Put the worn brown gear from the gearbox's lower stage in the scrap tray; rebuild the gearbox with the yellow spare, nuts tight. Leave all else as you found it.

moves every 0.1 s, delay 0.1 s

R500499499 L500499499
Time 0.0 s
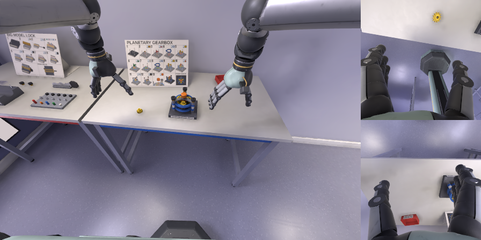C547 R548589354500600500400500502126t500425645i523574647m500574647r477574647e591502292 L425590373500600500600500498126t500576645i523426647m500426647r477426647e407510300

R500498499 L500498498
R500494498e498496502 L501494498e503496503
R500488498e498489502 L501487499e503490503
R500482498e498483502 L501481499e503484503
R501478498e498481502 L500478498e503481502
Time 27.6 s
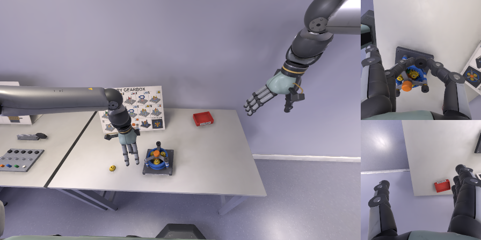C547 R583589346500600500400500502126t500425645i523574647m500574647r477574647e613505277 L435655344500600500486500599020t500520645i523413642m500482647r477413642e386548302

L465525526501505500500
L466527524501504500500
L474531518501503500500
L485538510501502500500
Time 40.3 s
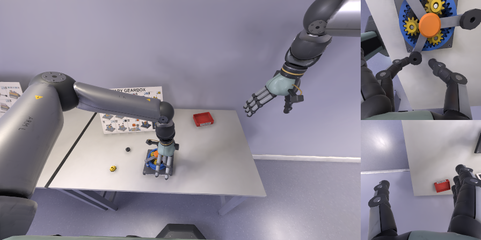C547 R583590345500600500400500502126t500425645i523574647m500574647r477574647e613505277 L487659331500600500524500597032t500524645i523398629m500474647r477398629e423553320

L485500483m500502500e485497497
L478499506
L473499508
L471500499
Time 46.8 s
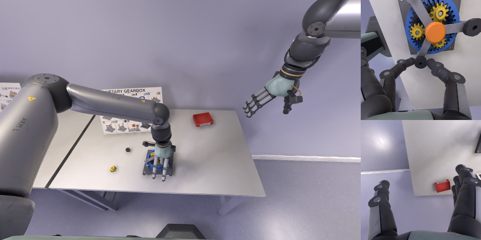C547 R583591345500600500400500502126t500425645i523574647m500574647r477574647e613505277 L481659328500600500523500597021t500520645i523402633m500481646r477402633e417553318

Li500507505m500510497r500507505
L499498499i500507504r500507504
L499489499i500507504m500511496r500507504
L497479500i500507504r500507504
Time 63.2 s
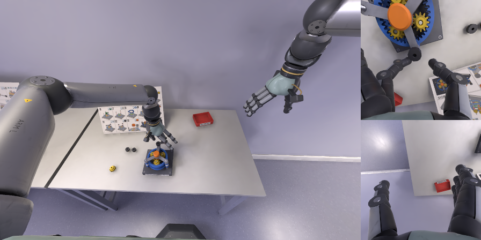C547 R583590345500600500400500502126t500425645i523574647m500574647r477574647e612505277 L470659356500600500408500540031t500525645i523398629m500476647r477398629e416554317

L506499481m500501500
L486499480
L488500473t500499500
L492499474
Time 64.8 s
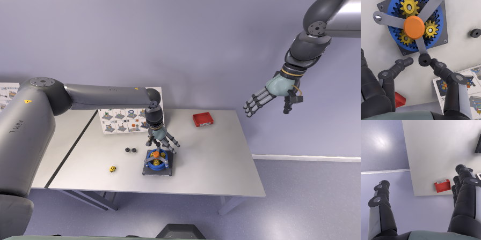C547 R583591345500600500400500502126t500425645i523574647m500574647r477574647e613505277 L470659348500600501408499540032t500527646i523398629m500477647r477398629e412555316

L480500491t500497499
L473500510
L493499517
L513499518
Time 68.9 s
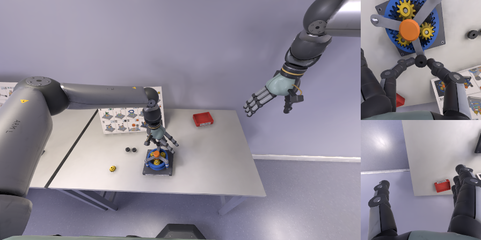C547 R583590345500600500400500502126t500425645i523574647m500574647r477574647e613505277 L469658351500600500408500540021t500521645i523398629m500482647r477398629e412554317

Lt500492497i500506505m500513495
Lt500491497i500506505m500513495r500506505
Li500506505r500506505
Li500507505r500507505
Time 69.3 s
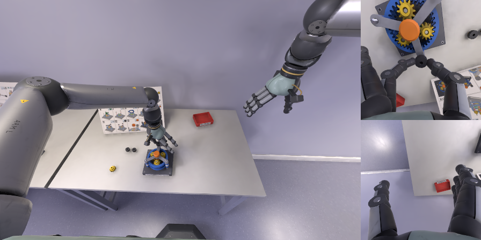C547 R583590345500600500400500502126t500425645i523574647m500574647r477574647e613505277 L469658351500600500408500540019t500520645i523404634m500483646r477404634e412554316

Lr500507505
L499492499i500506504r500507504
L498480499500501500500i500506504r500507504
L495477499500505500500i500506504r500507504
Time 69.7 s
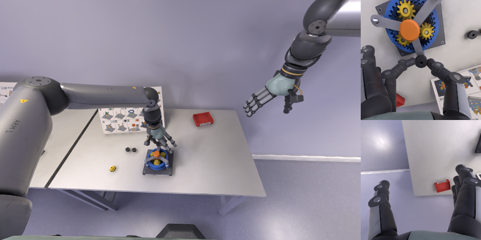C547 R583590345500600500400500502126t500425645i523574647m500574647r477574647e613505277 L469656351500600500408500540019t500520645i523411639m500483646r477412640e411552316

L490484500500511500500r500507504
L486492501500516500500
L484497501499518500500i500500499r500504502
L484498502499518500500
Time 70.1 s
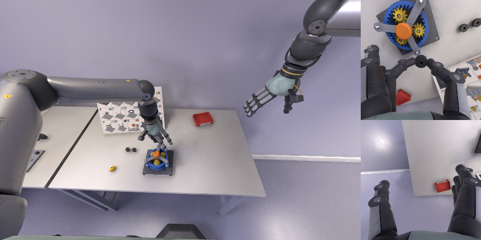C547 R583590345500600500400500502126t500425645i523574647m500574647r477574647e613505277 L465650352500600500417500556019t500520645i523416643m500483646r477419644e408548315

L484499502500518500500i500500499
L484500501500519500500i500504502r500502501
L484500501500519500500i500506503e495494497
L483501502500518500500
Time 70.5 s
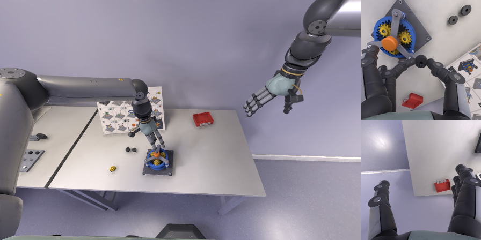C547 R583590345500600500400500502126t500425645i523574647m500574647r477574647e613505277 L458650353500600500437500577019t500520645i523418643m500483646r477421645e404546313

L484504502500518500500
L484510501500519500500
L484514501501519499500
L483516501500518500500
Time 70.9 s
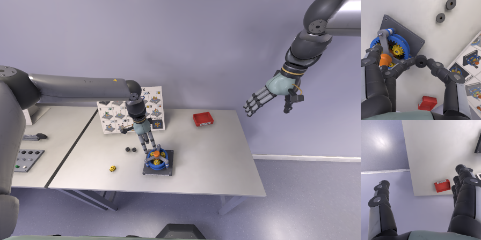C547 R583590345500600500400500502126t500425645i523574647m500574647r477574647e613505277 L451653354500600500461500592019t500520645i523421645m500483646r477422645e401546311

L483517501500518500500
L485517501500519500500
L484517501501519500500
L484518502501519500500
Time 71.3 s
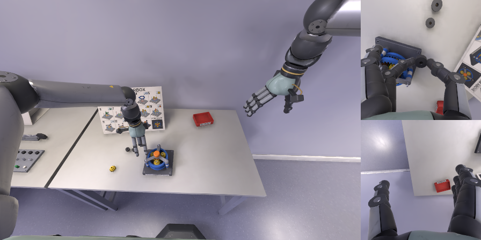C547 R583590345500600500400500502126t500425645i523574647m500574647r477574647e613505277 L444661355500600500489500599019t500520645i523422645m500483646r477422645e400549311

L484519502500518500500e498514500
L487527501500515500500
L491540500500509500500
L496540499501504500500
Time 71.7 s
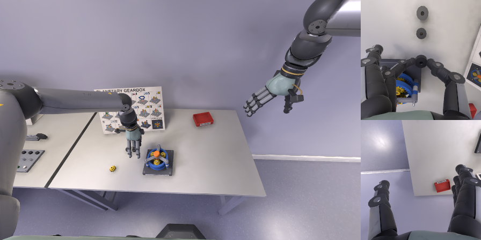C547 R583590345500600500400500502126t500425645i523574647m500574647r477574647e613505277 L438672357500600499513501599019t500520645i523422645m500483646r477422645e400557311

L499529499
L500515499
L500505498500500500500e503509501
hold
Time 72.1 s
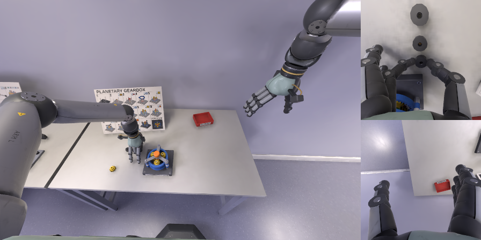C547 R583590345500600500400500502126t500425645i523574647m500574647r477574647e613505277 L438683356500600500515500599019t500520644i523422645m500483646r477422645e401563311

hold
Lt500492498i500501500m500512496
Lt500496499m500506498
Lt500501500i500499500m500501500
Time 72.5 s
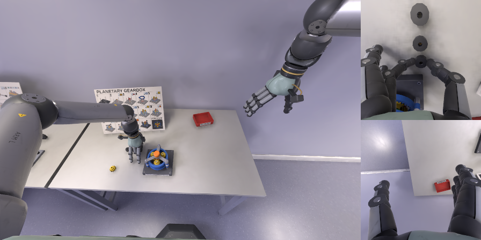C547 R583590345500600500400500502126t500425645i523574647m500574647r477574647e613505277 L438683356500600500515500599019t500520645i523423645m500483646r477422645e401563312

Li500499500m500499500
Lt500501500
Lt500501500m500499500
Lt500502500m500499500
Lt500506500i500497499m500494500r500497499
Lt500510500i500487493m500490500r500487492
Li500486492m500490500r500486492
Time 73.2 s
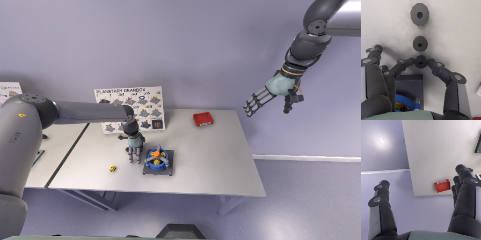C547 R583590345500600500400500502126t500425645i523574647m500574647r477574647e613505277 L438684356500600500515500599028t500524645i523420644m500478647r477420645e401563311

Lt500506500i500487492r500486492
Li500489492r500487491
Li500491493r500491492
L500492499r500496496
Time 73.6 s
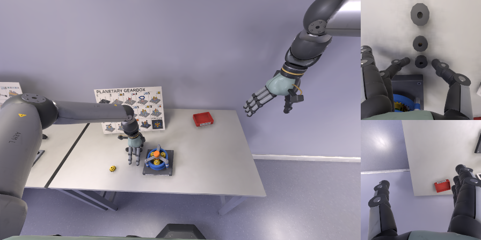C547 R583590345500600500400500502126t500425645i523574647m500574647r477574647e613505277 L438684356500600500515500599043t500531645i523403634m500470647r477403634e401563311

L500480499r500496496
L502466498i500497497r500495496
L507454494
L513449490499499500500i500498498
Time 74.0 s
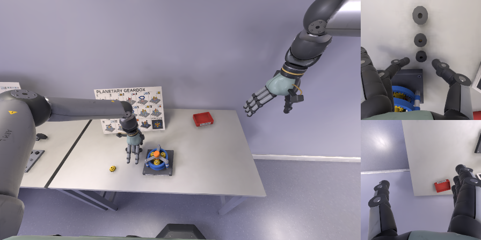C547 R583590345500600500400500502126t500425645i523574647m500574647r477574647e613505277 L439673356500600500515500599044t500532645i523400631m500470647r477402633e398555310

L520450486499497500500i500496496r500496497
L528459481499496500500i500496496
L535468476498496500500i500497497e512483505
L540481472498496501500
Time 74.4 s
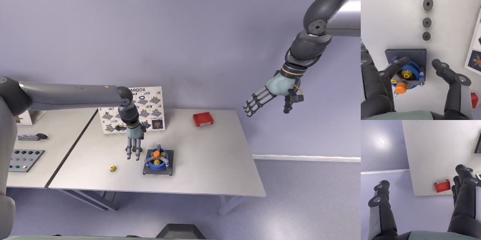C547 R583590345500600500400500502126t500425645i523574647m500574647r477574647e613505277 L448654349500600499510501599044t500532645i523400632m500470647r477398630e398546310

L543491470498496501500i500498498
L536499474498496500500
L526501482498497500500
L516505488499498499500
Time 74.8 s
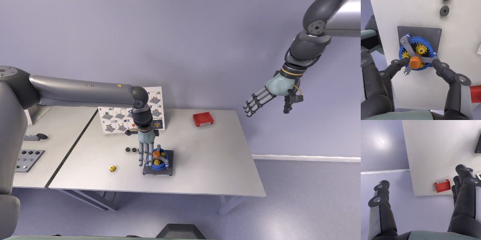C547 R583590345500600500400500502126t500425645i523574647m500574647r477574647e612505277 L464651338499600497504503600044t500532645i523402633m500470647r477397629e405546313

L508511492i500497498
L503516496
L500519498500500500500i500496496
L499515499
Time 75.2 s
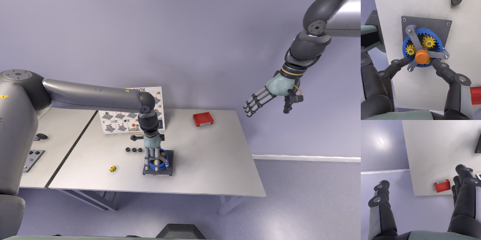C547 R583590345500600500400500502126t500425645i523574647m500574647r477574647e613505277 L468656336500600496503504600044t500532645i523400631m500470647r477397629e408551315

hold
hold
hold
hold
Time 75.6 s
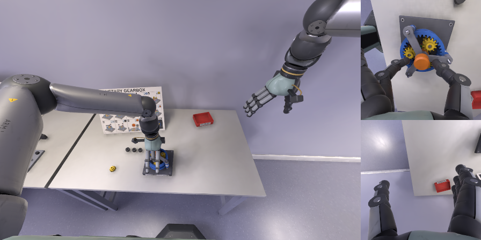C547 R583590345500600500400500502126t500425645i523574647m500574647r477574647e613505277 L468659336500600496503504600044t500532645i523398629m500470647r477397629e408552315

Lt500496500m500504500
Lt500495500m500505500
Lm500505500
Lt500495500m500505500
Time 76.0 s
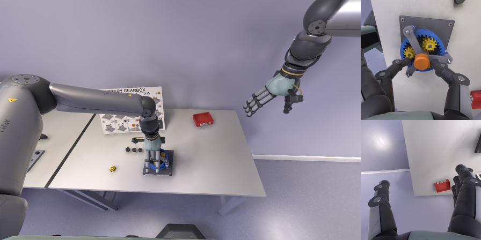C547 R583590345500600500400500502126t500425645i523574647m500574647r477574647e613505277 L468659336500600496503504600036t500528645i523398629m500474647r477397629e408552315

Lt500495500m500505500
Lt500495500m500505500
Lt500498500m500505500
Lm500502500
Lt500492497i500503503m500513495r500503503
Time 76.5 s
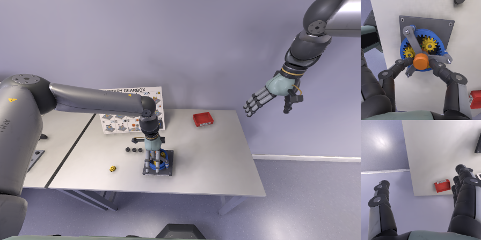C547 R583590345500600500400500502126t500425645i523574647m500574647r477574647e613505277 L468659336500600496503504600029t500525645i523398629m500478647r477397629e408552315

Lt500484494i500505504m500523490r500506505
Lt500480493i500506505m500528487
Lt500481493i500506505m500527488r500506505
Li500506505r500506505
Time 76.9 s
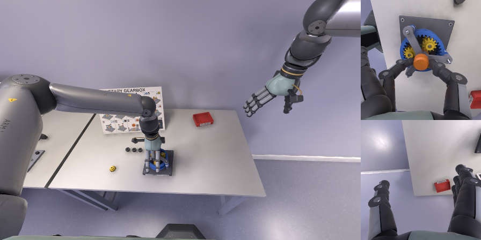C547 R583590345500600500400500502126t500425645i523574647m500574647r477574647e613505277 L468659336500600496503504600025t500523644i523403634m500480646r477403634e408552315

Lt500484495i500507505m500523491r500506505
Lt500490497i500507505m500515495r500507505
Lt500492498i500507504m500512497
L500492499i500507504m500512496
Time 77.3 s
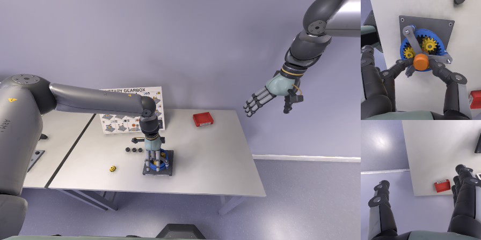C547 R583590345500600500400500502126t500425645i523574647m500574647r477574647e613505277 L468659336500600496503504600026t500523644i523411639m500479646r477410640e408552315

L500482499i500507504m500513496r500503502
L498473499i500507504e499482498
L496469499
L490473501
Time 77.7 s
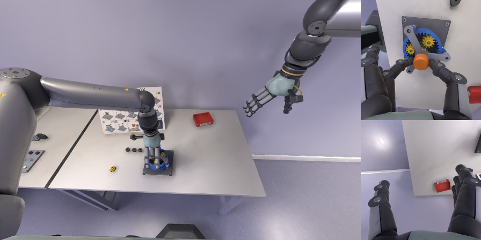C547 R583591345500600500400500502126t500425645i523574647m500574647r477574647e613505277 L467648336500600497503503600027t500524645i523419644m500479646r477413641e406545314

L479483503t500490497i500503501m500516495
L466492507t500488496m500519493r500499499
L455498509t500486495m500521491
L447501511t500484494i500501500m500524490r500500499
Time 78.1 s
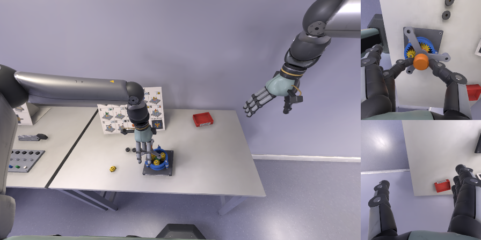C547 R583591345500600500400500502126t500425645i523574647m500574647r477574647e613505277 L455645339500600496503504600026t500523645i523422645m500480646r477413641e396543308

L444502511t500482493m500526488r500502501
L446504511t500481493m500527488r500504502e476500482
L445508511r500506503
L447512511t500482493
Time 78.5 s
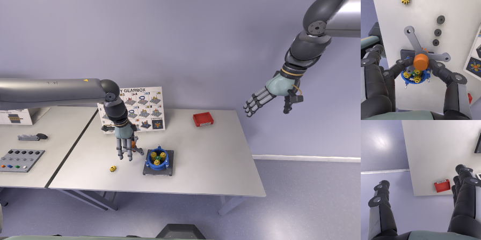C547 R583590345500600500400500502126t500425645i523574647m500574647r477574647e613505277 L431647345500600496503504600025t500523644i523422645m500480646r477416643e384543300

L448516511
L449519511r500504502
L448520510
L452520510
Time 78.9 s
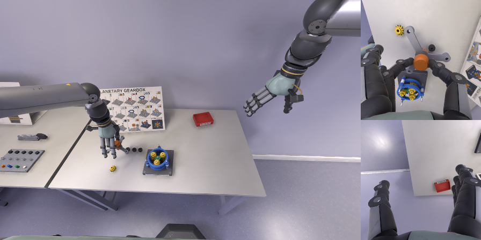C547 R583590346500600500400500502126t500425645i523574647m500574647r477574647e613505277 L409655350500600496503504600025t500523644i523422645m500480646r477421645e378547295

L456521509
L468527506
L481537503
L494536500
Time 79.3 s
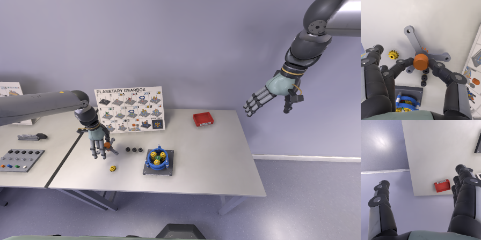C547 R583590345500600500400500502126t500425645i523574647m500574647r477574647e613505277 L394668353500600496503504600025t500523644i523422645m500480646r477422645e379555295

L499527499
L501515499
Lt500485495m500523491
Lt500491497i500501501m500515495r500501500
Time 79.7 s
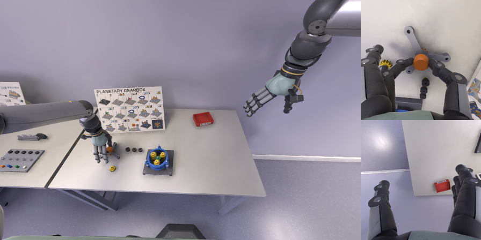C547 R583590345500600500400500502126t500425645i523574647m500574647r477574647e613505277 L394676353500600496503504600025t500523644i523422645m500480646r477422645e380559297

Lt500489497m500518494
Lt500487496m500520492
Lt500494498i500500499m500510497
L501500499t500499500i500499499m500500501r500499500
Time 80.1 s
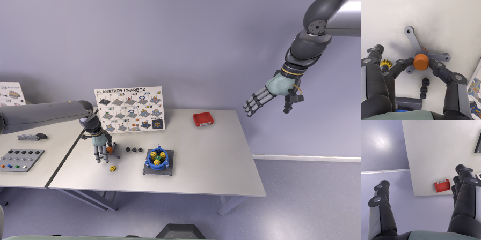C547 R583590345500600500400500502126t500425645i523574647m500574647r477574647e613505277 L394676353500600496503504600026t500523644i523423646m500480646r477423645e380559297

Lt500501500m500499500
Li500499500
Lm500500499
Lt500501500m500499500
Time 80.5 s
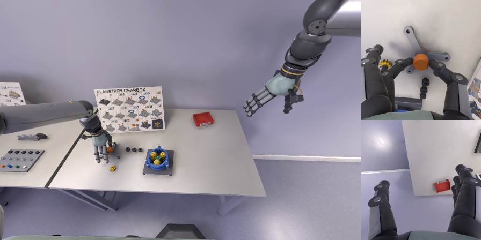C547 R583590345500600500400500502126t500425645i523574647m500574647r477574647e613505277 L394676353500600496503504600030t500525645i523422645m500478646r477422645e380559297

L500499499t500505500i500497499m500494500r500497499
Lt500509500i500487493m500491500r500487493
Lt500508500i500484491m500493500r500486492
Lt500504500i500482488m500497500r500487492
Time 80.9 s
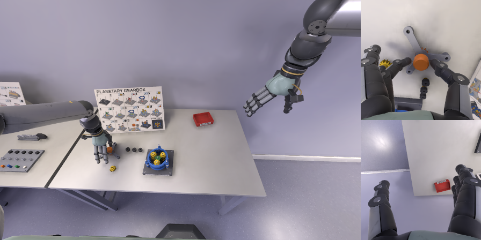C547 R583590345500600500400500502126t500425645i523574647m500574647r477574647e613505277 L394676353500600496503504600043t500531645i523412640m500470647r477413641e380559297

Lt500501500i500487491r500489492
Lt500499500i500491493r500490492
L500494499i500495496r500492493
L500487499i500498498
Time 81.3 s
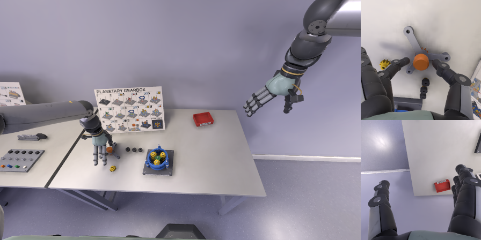C547 R583590345500600500400500502126t500425645i523574647m500574647r477574647e613505277 L394675353500600496503504600044t500532645i523399631m500470647r477401632e380559297

L501482499r500497497
L501481499
L500486498i500497497
L500493499
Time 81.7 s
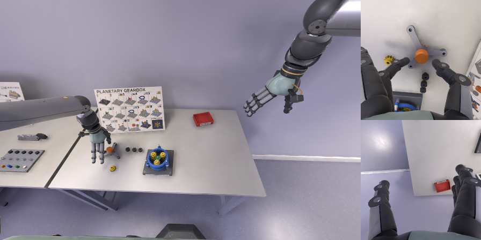C547 R583590345500600500400500502126t500425645i523574647m500574647r477574647e613505277 L394669353500600497503503600044t500532645i523400631m500470647r477398629e378555295

hold
hold
hold
Lt500503501m500497501
Lt500514504m500486503
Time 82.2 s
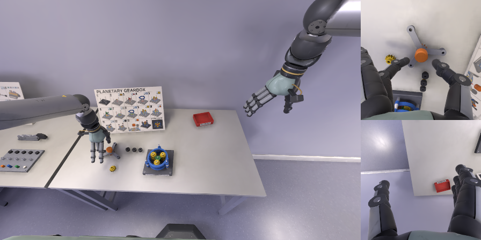C547 R583590345500600500400500502126t500425645i523574647m500574647r477574647e613505277 L394668353500600496503504600044t500532645i523400631m500470647r477398629e378555295

Lt500527504m500470503
Lt500537501m500462500
Lt500533497m500469497
hold
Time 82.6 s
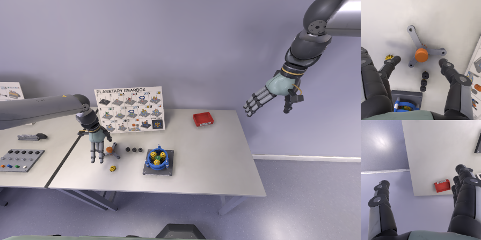C547 R583590345500600500400500502126t500425645i523574647m500574647r477574647e613505277 L394668353500600496503504600103t500559649i523400631m500438650r477398629e378555295

Lt500512496
hold
Lt500503499i500498498
L507498497t500498500m500503500
